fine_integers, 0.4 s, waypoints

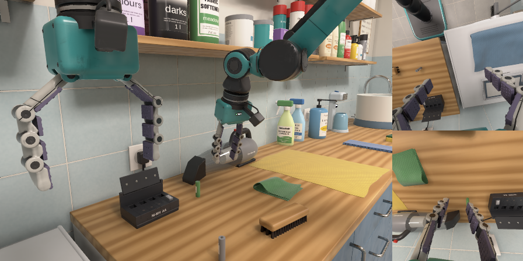R 670 -103 150, 28 -11 -95, 31 95 -2, 44. L 499 318 257, 0 0 -100, 0 100 0, 116. Camera 216 438 362, 71 -67 -20, -69 -72 -2
67044,-10310,15018,4493,28071,-962,4434,49859,31807,25732,14,-31403,2,11600

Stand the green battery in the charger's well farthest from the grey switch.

73820,-6761,9164,5933,26658,-1276,4377,49865,31846,25704,14,-31408,1,11600
